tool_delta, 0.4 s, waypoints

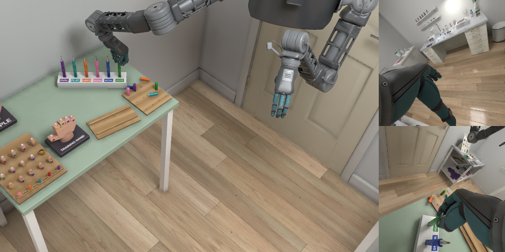R -217 1411 1569, -10 99 3, 95 11 -29, 7, tips 15 36 124, 24 58 125, 6 58 124, -11 43 56. L 392 1165 1125, 0 100 0, 19 0 98, 96, tips 15 12 123, 21 -106 124, 4 -106 125, -13 -107 122. Base. Camera 2301, 5 76 65, 100 -7 0

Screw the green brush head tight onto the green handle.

R500501500501494449507t500497500i500504500m500503500r500500500 L500500500 B500500500
